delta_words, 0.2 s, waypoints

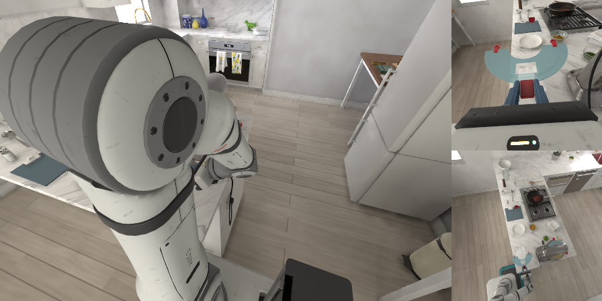R -130 470 405, -77 57 29, 35 0 94, 27. Base. Head -70 42. Camera 731, 0 67 74, 100 0 0

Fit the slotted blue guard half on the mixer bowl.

R right 101 up 10 near 28 tipnear 1 ccw 1 close 27 B500500500 E501500
